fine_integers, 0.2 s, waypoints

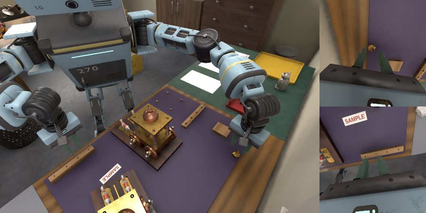R 494 -128 883, -1 1 -100, 53 -85 -1, 26. L 659 449 835, -1 -1 -100, -92 -39 1, 38. Base. Camera 911 78 1399, -69 19 -70, 30 95 -3
49427,-12838,88321,-30076,-8562,37,2613,65861,44894,83460,26092,-17326,-20,3774,0,0,0

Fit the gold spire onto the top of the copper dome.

49375,-12903,88349,-30063,-8525,19,2613,66077,45062,82260,26090,-17435,12,3774,12,-22,-4
